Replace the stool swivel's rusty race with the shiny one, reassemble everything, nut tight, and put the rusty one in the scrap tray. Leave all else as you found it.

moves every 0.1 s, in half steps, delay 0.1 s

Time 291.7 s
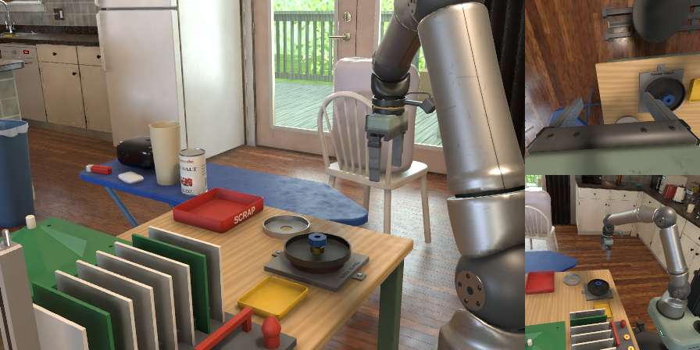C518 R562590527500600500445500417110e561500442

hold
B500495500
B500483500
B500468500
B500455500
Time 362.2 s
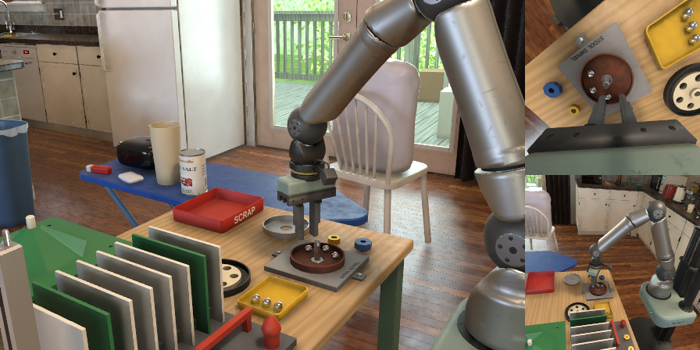C518 R520619507500600499412499453024e566498460

hold
hold
R500510500
R500520500
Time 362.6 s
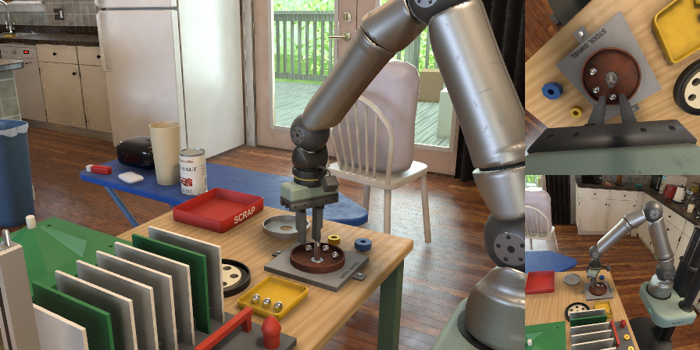C518 R520621509500600500411500455024e566499462

R500522500
R500520500
R500514500
hold
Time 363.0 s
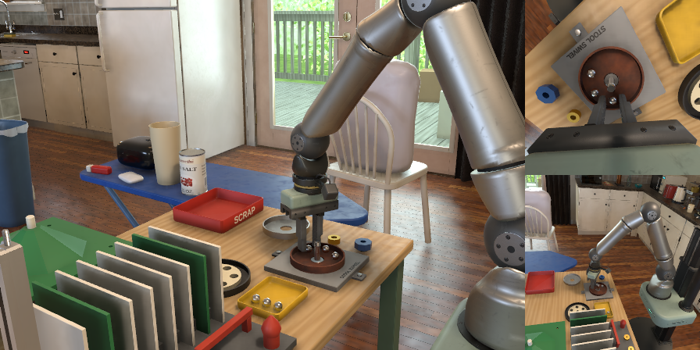C518 R520626509500600500411500455024e563500465

hold
hold
R500500500500500500488
hold
hold
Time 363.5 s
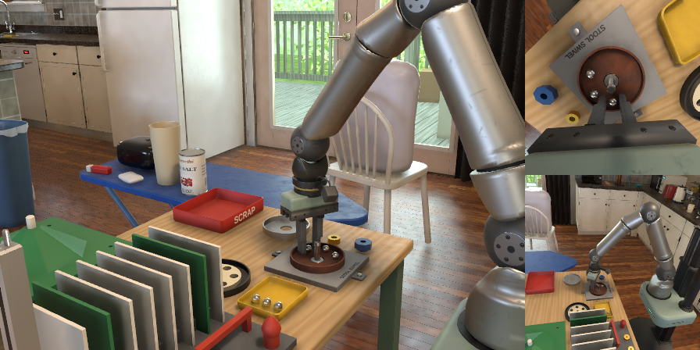C518 R520626509500600500411500455015e563501465

hold
R500490500
R500474500
R498448496
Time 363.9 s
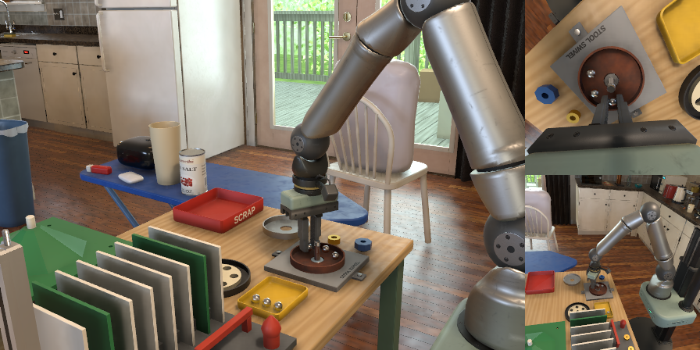C518 R520624509500600500411500455015e565500463

R495424490500498498500
R486416475500490498500
R470424452498478500500
R459446431498470500500
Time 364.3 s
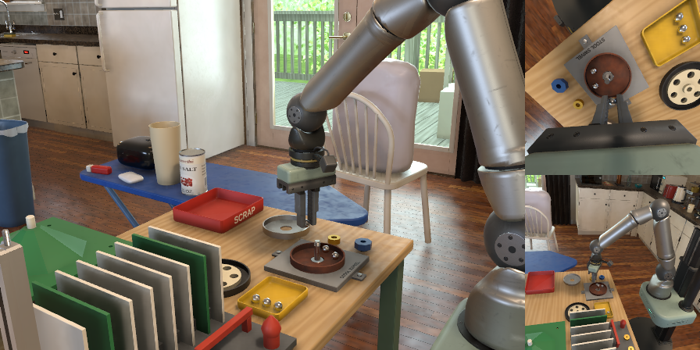C518 R518609505500600500413500450015e570496456

R450472415500466500500
R445496410500466500500
R445514410500468500500
R452538421500470500500
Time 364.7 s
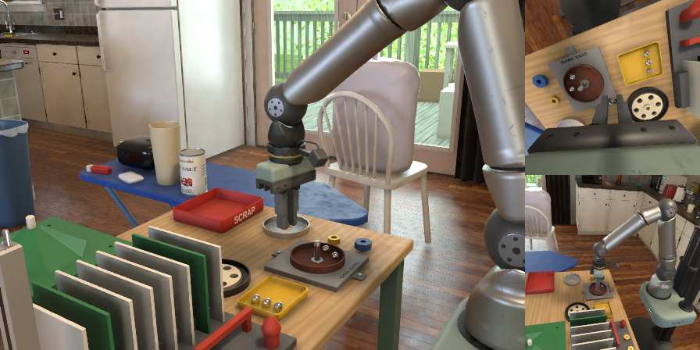C518 R507604486500600500428500430015e572494449

R463566439500468500500
R475582460498474500500
R489586481498488500500
R498570494500496500500
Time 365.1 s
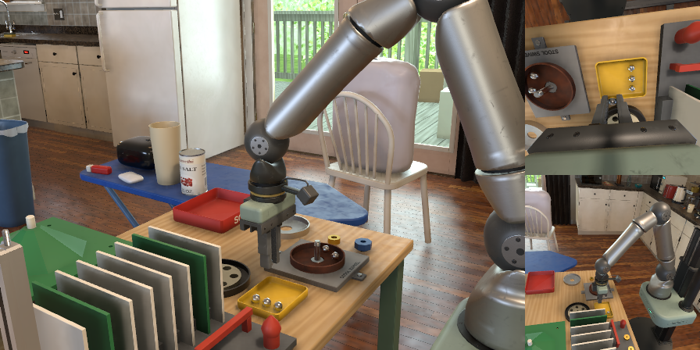C518 R500621474501600500444500417015e560498453

R500542500
R500522500500500502500
R500518500
R500512500
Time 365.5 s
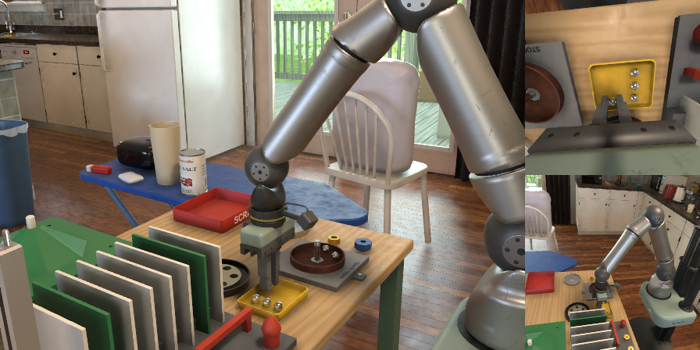C518 R499628474500600500445500417015e556500455

R500506500
hold
hold
hold
R500500502500500500509
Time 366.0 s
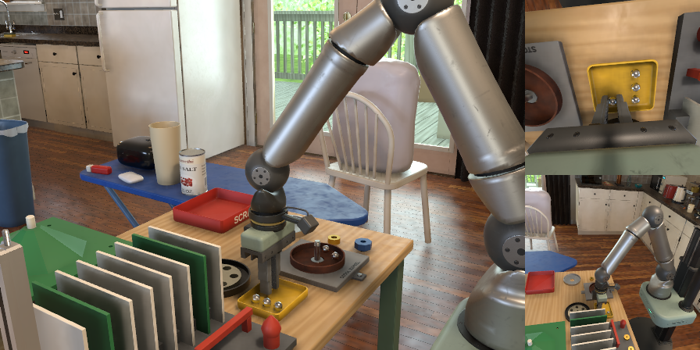C518 R500629474500600500445500417015e555501455

hold
R500500500
hold
R500492500
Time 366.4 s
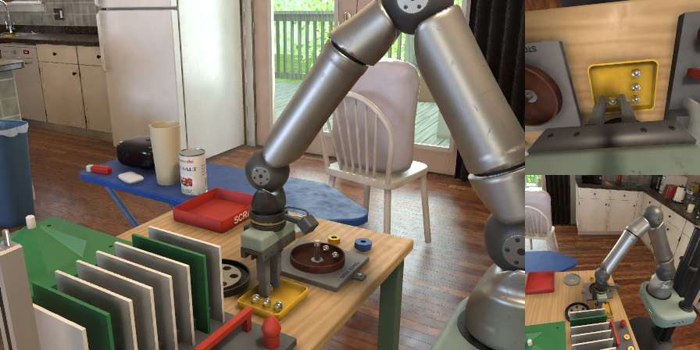C518 R500629474500600500445500417024e555501455

R500478500
R506458506500498500500
R517434513500492500500
R534430528500484500500
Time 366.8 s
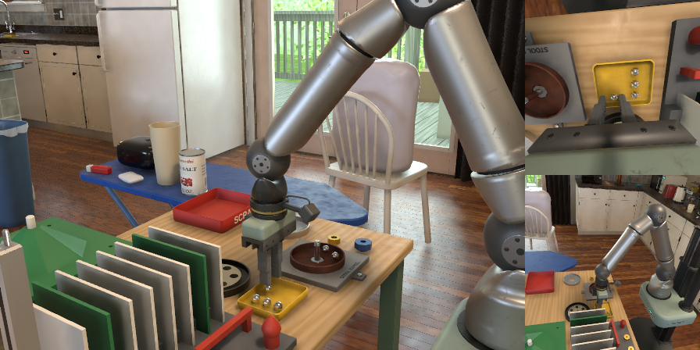C518 R501622475500600500446500416024e558499454

R558448546500474500500
R573472561500466498500
R579488564500464498500
R581502564500464500500
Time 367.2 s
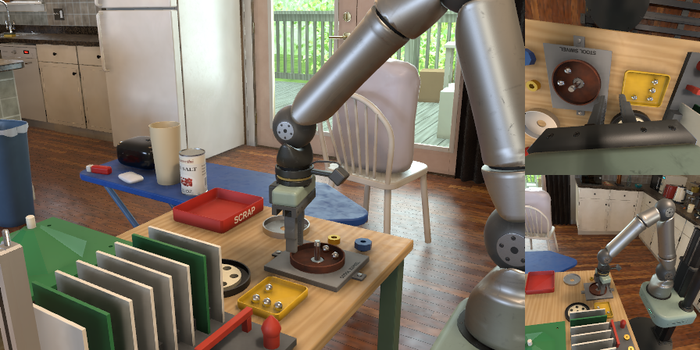C518 R516612487500600500468500405024e574494451

R581512564500466500500
R568526557500470500500
R551548540500476498500
R530546524502484498500
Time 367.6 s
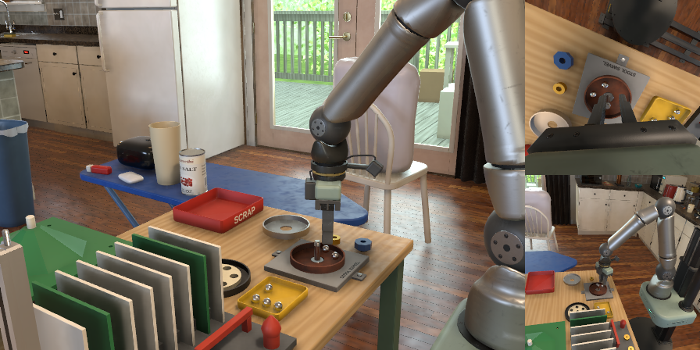C518 R530616499499600500489500401024e577494453

R513524509
R502504502
R500500500500500500500
hold
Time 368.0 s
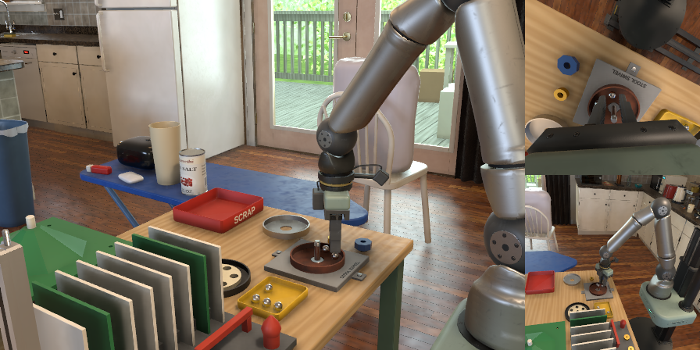C518 R533621501500600500494500400024e575495458

hold
R500510500
R500518500
R500522500
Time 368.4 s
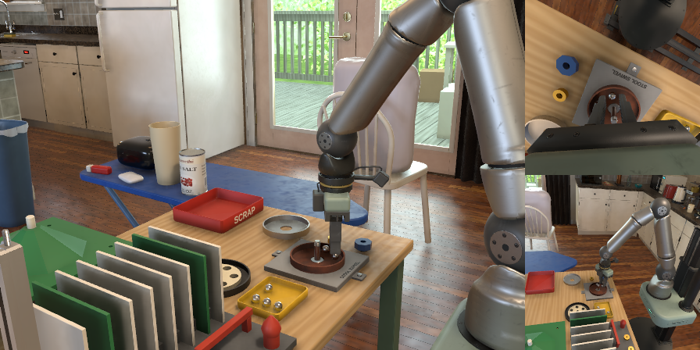C518 R533623501500600500494500400024e575495458

R500520500
R500514500
hold
hold
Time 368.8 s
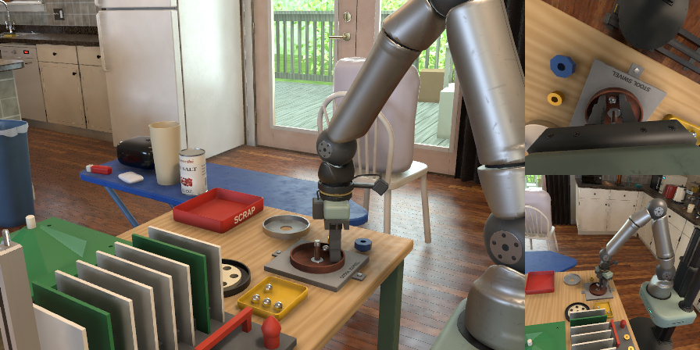C518 R533626501500600500494500400024e573496461

hold
R500500500500500500488
hold
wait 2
R500490500
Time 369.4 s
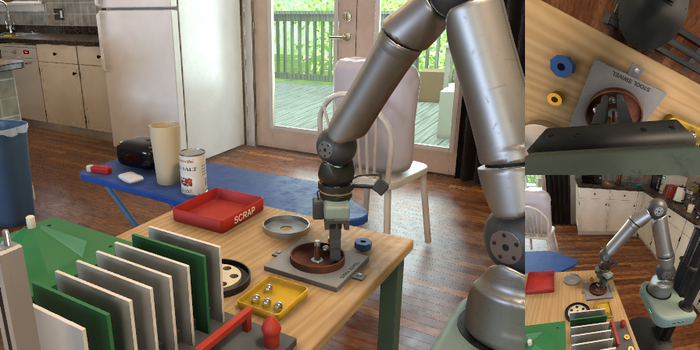C518 R533626501500600500494500400015e573497461

R500474500
R498448498500502500500
R493424492500504500500
R482416475500510500500
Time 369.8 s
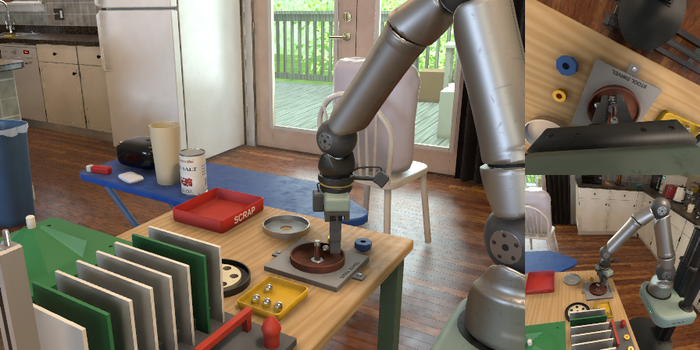C518 R533620500500600500493500400015e576495457

R466424452500522500500
R451446435500530500500
R442472422498532500500
R438498416498532500500
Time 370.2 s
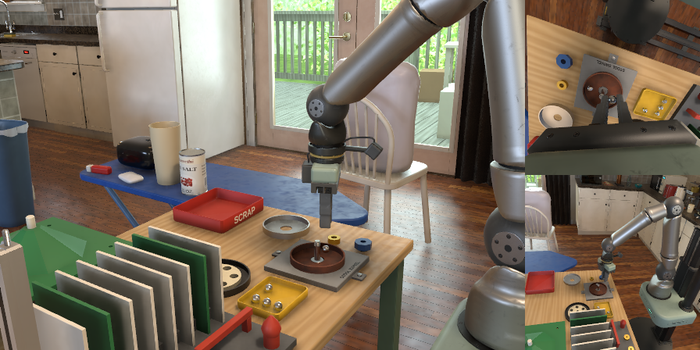C518 R524603489500600501475501403015e582491444

R440514414500532500500
R446536424500532500500
R458566441498532500500
R471584464498524500500
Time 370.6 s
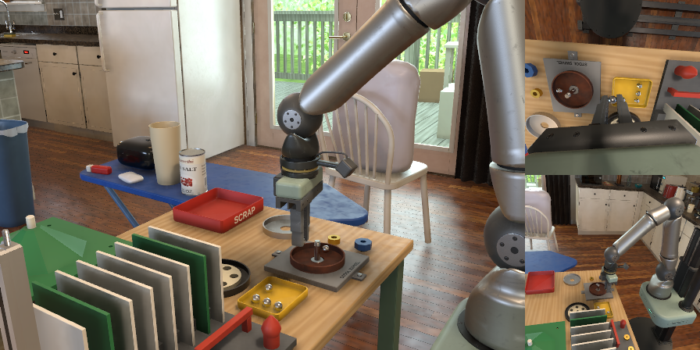C518 R513607473500600501455501411015e577492444

R487588483500512502500
R496570494500504502500
R500542500
R500522502
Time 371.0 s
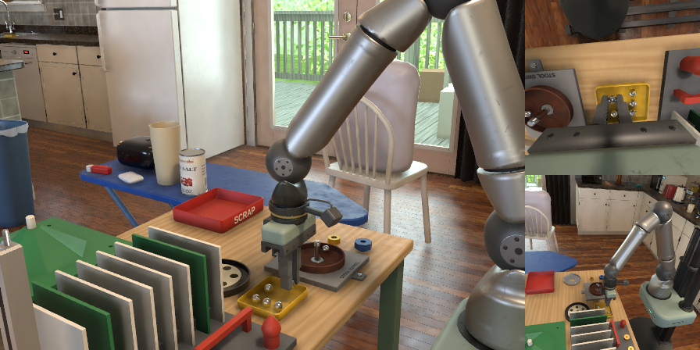C518 R509625468500600500445500416015e564496451

R500516500
R500514500
hold
hold
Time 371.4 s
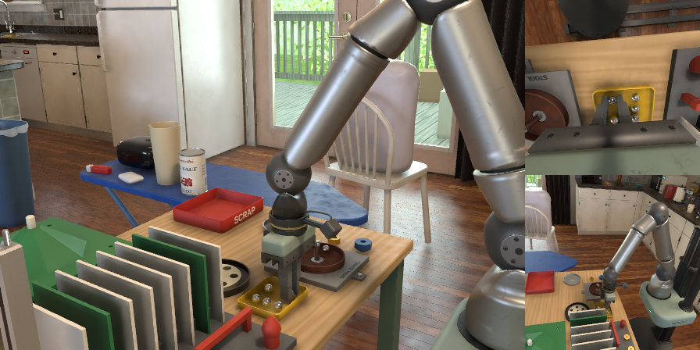C518 R509629468500600500445500416015e561498453

hold
R500500500500500500509
hold
R500498500
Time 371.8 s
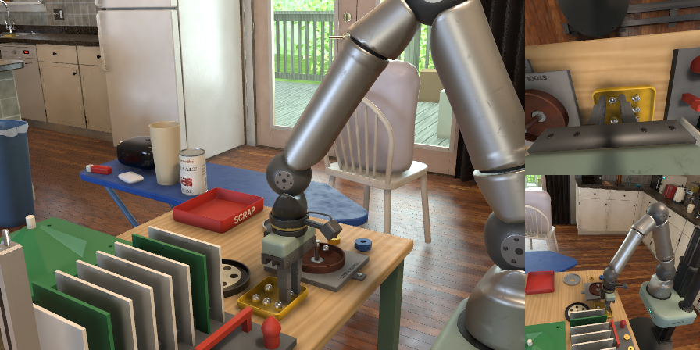C518 R509629468500600500445500416024e561498453

R500486500
R502470502500502500500
R507446512500514500500
R512430525500528500500
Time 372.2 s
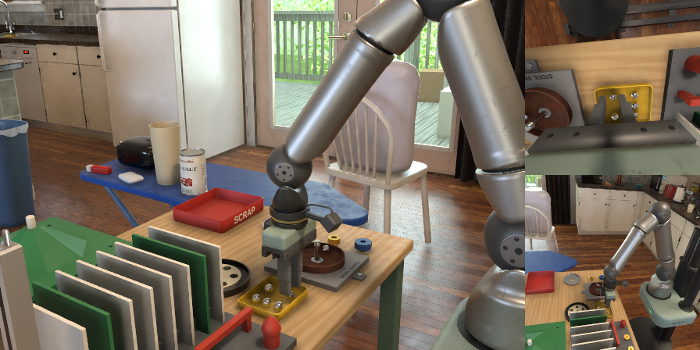C518 R509624468500600500443500418024e564497452

R521438545500552500500
R531458562500574500500
R536478574500582500500
R538490577500582500500
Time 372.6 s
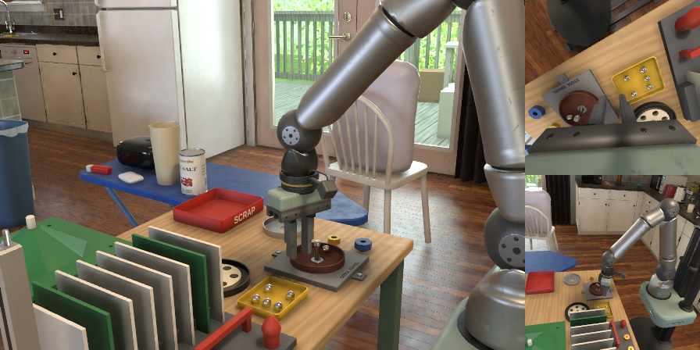C518 R514612479499600500413500450024e573493447

R538498577500584500500
R540502577500584498500
R538510577500582498500
R536520574500580500500
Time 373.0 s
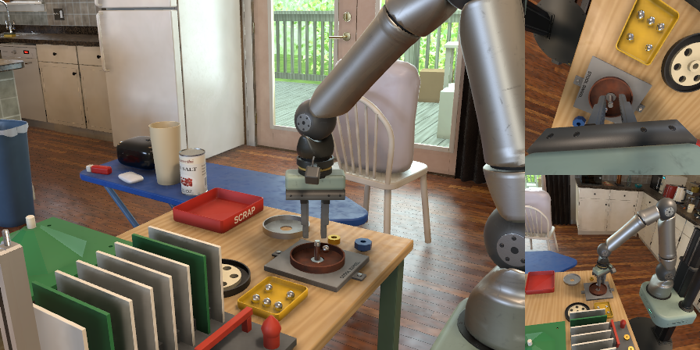C518 R523612497500600500401500513024e574494451

R530540558500566500500
R521552541502548500500
R510536521502526500500
hold
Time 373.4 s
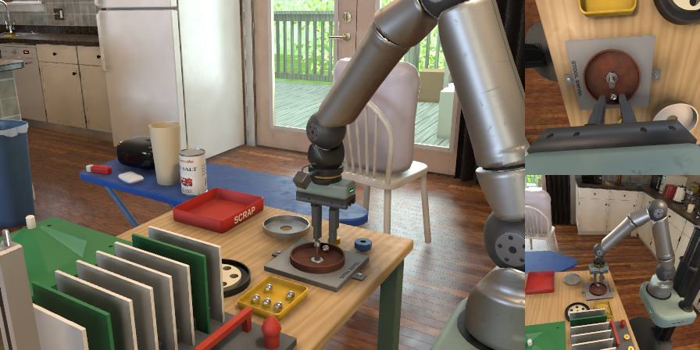C518 R529621508500600500416500555024e569497458

R500500500
hold
R500502498
R500510500
R500518500e497506514
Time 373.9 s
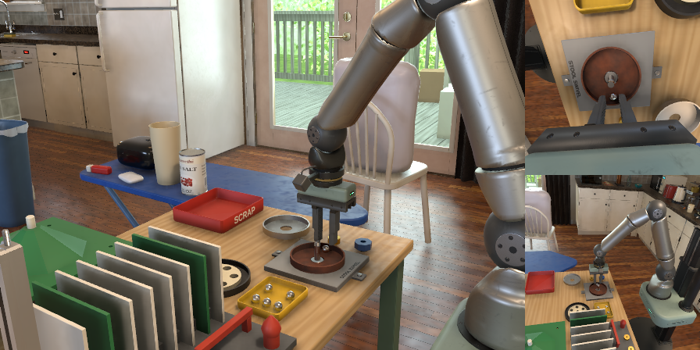C518 R529622508500600500417500556024e568497459

R500522500
R500520500
R500512500
R500504500
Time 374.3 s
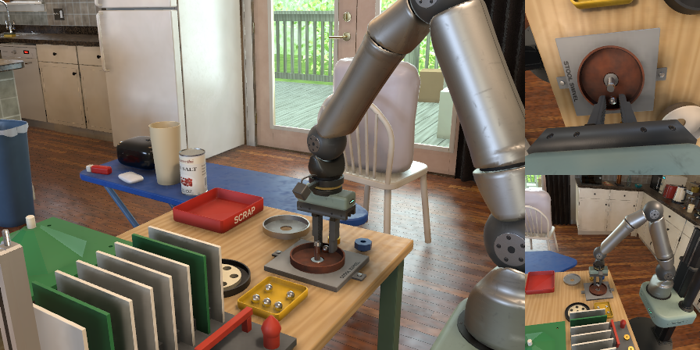C518 R529626508500600500417500555024e566499462

hold
hold
R500500500500500500488
hold
hold
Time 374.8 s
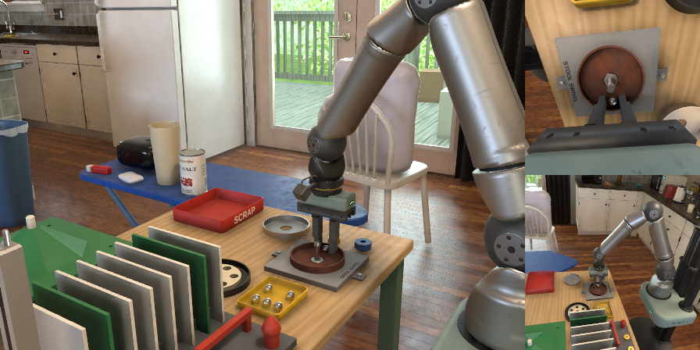C518 R529626508500600500417500555015e566499462

hold
R500490500
R500474500
R498450498500498500500
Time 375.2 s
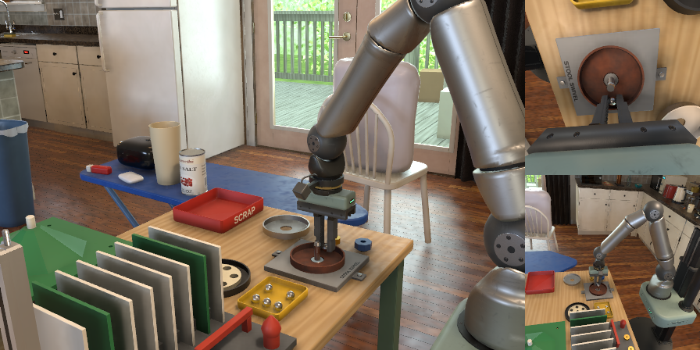C518 R529625508500600500417500555015e567499462

R495428492500494500500
R486420479500476500500
R473428460500446500500
R462446443500426500500
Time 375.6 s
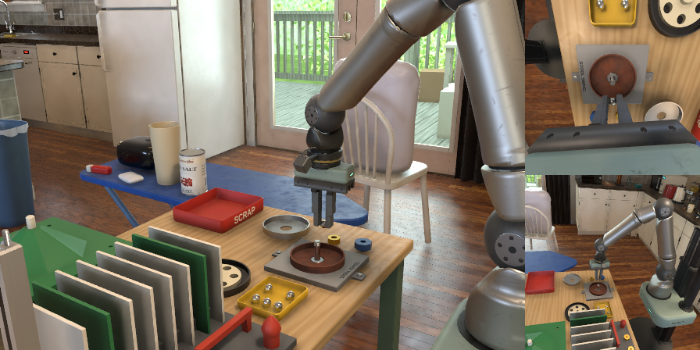C518 R526607503500600501407500536015e576493451

R455468429500420500500
R450488423498422498500
R450498421498422498500
R450508421500422500500
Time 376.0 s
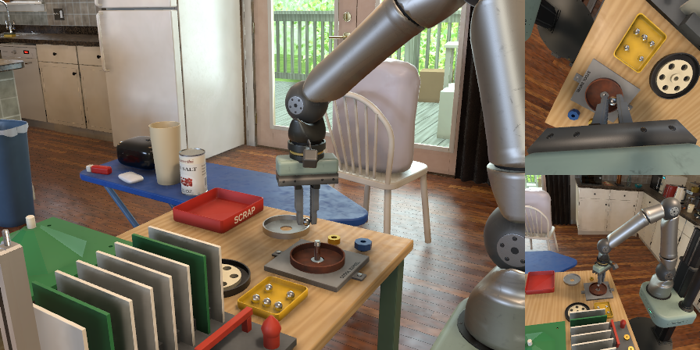C518 R515603487500600500403500476015e577492446

R450520423500422500500
R457542435500422500500
R466564452498422500500
R480578467498438500500
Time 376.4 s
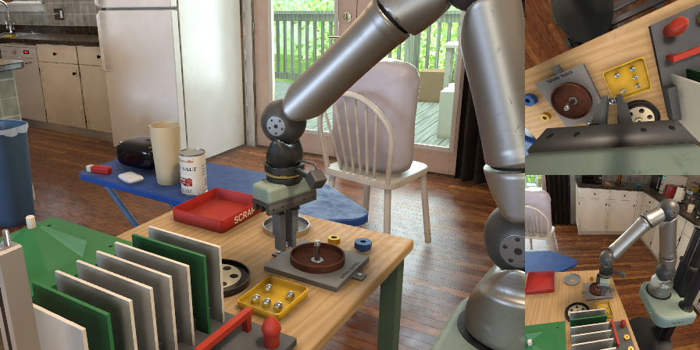C518 R506610474500600501428501430015e572493447

R491582485500470502500
R498566496500492502500
R500540500
R500520500
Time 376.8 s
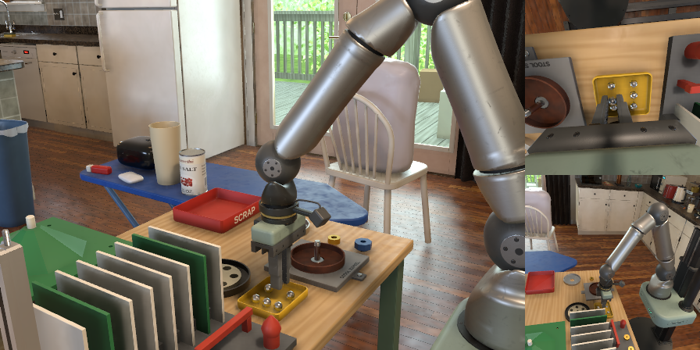C518 R504626471500600500445500416015e561498453

R500516500
R500514500
hold
hold
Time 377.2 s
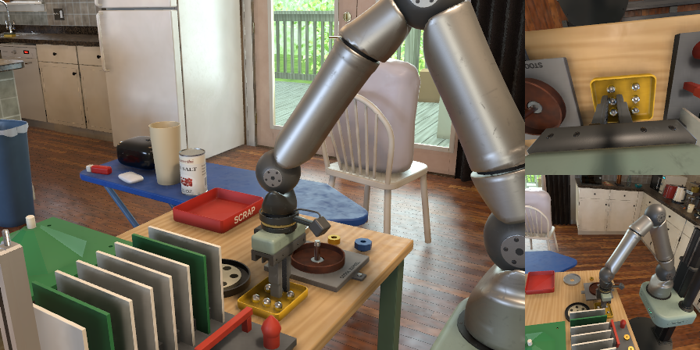C518 R504629471500600500445500417015e558499454

hold
R500500500500500500509
hold
hold
hold
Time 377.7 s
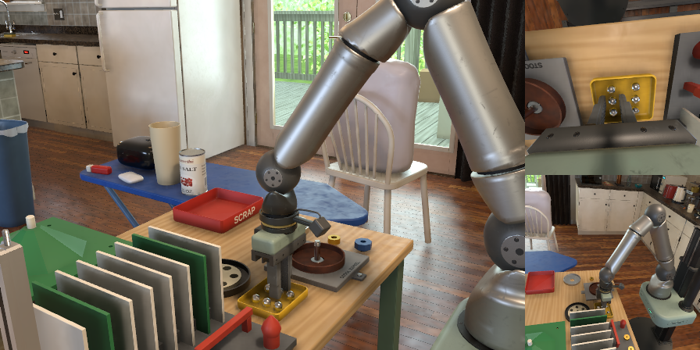C518 R504629471500600500445500417024e558499454

R500492500
R500476500
R507468514500504500500
R519468537500508500500
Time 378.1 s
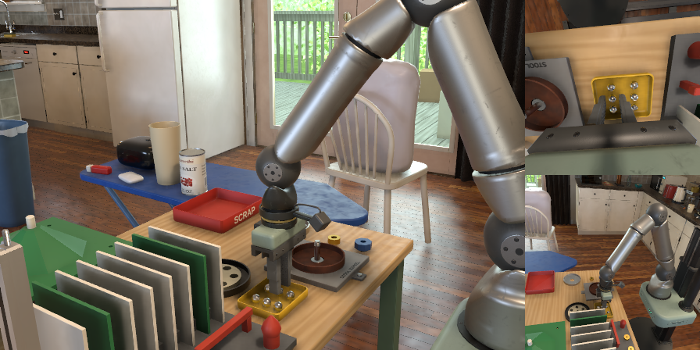C518 R505625472500600500444500417024e562498453

R526476556500514500500
R533488568500518500500
R535498570500518500500
R533500564500516500500
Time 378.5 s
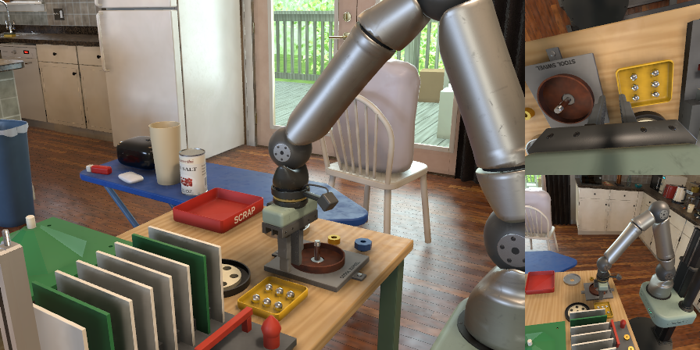C518 R512621486500600500434500425024e566497455

R521512545500510500500
R510532521
R502536504
hold
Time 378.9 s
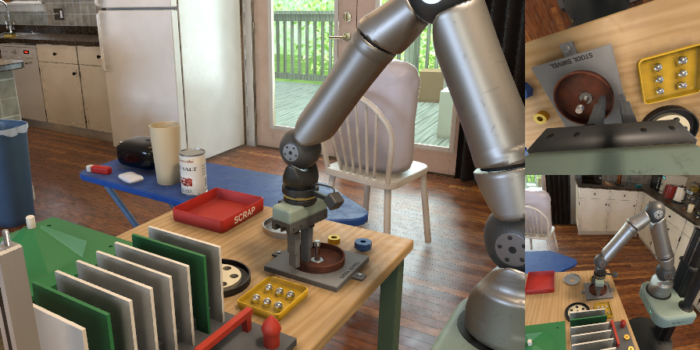C518 R515626492500600500431500428024e565498459

hold
R500500500
hold
R500500500500502500476
hold
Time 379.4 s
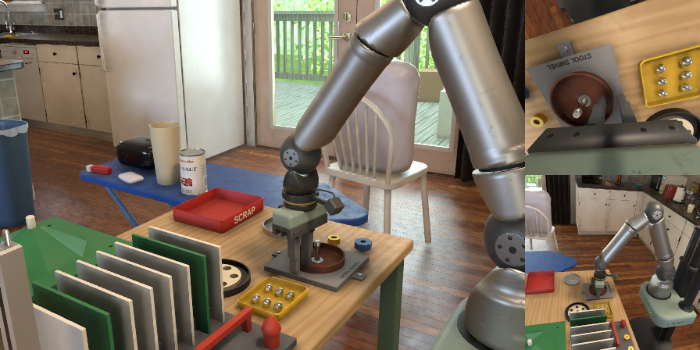C518 R515627492500600500431500428024e564499460

hold
hold
R500492500
R500482500
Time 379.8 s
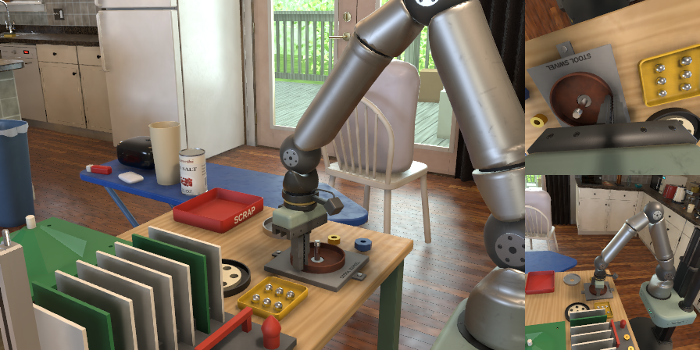C518 R515627491500600500430500428003e564499460

R500472500
R500468500
R500466500
R500468500
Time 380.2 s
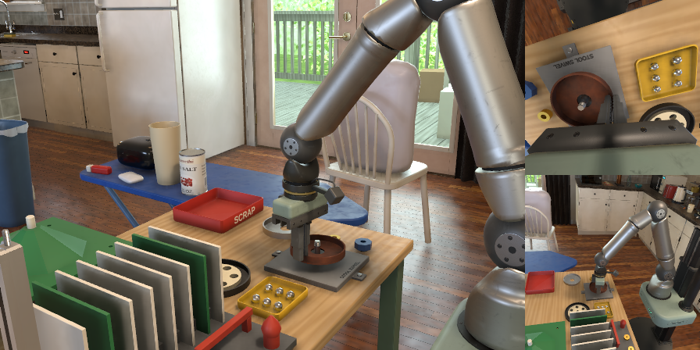C518 R515621491499600500430499428003e567497458

R500470500
R500470500
R481474511
R448482530
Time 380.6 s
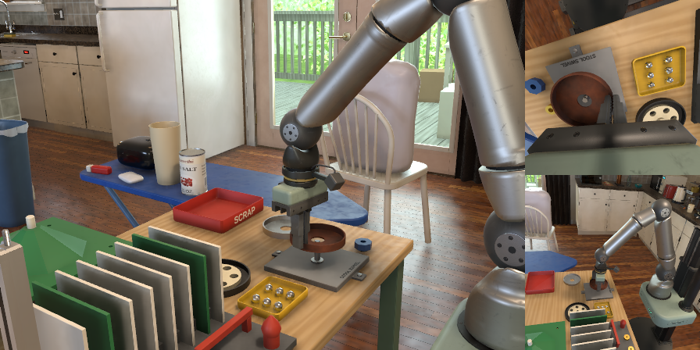C518 R514615492499600500430499428003e570495454

R421492544
R411496549
R408498551
R408500553502500500500e441544548
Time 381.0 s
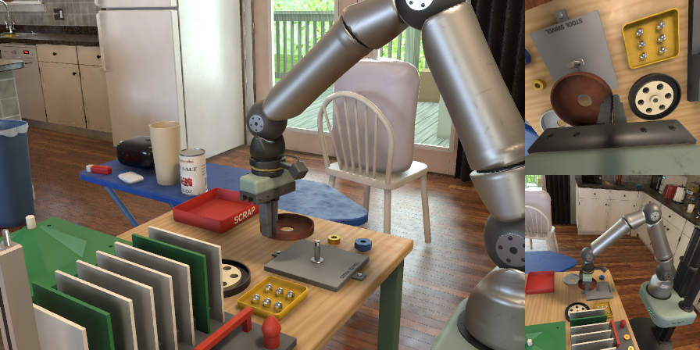C518 R497613501500600499430499428003e561500461

R412510551
R417528548
R431548537
R458566523
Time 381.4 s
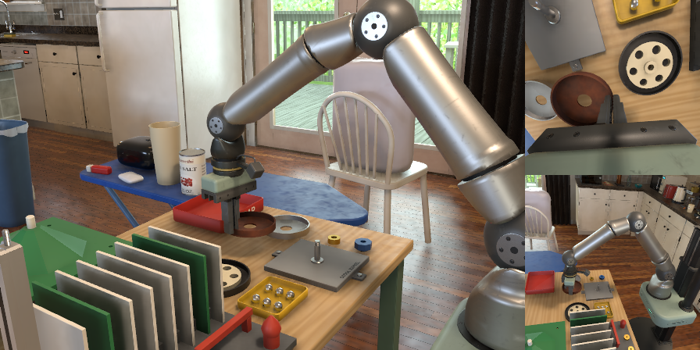C518 R478617512500600499430500428003e547512472

R481562511
R494544504
R500522500
R502508500
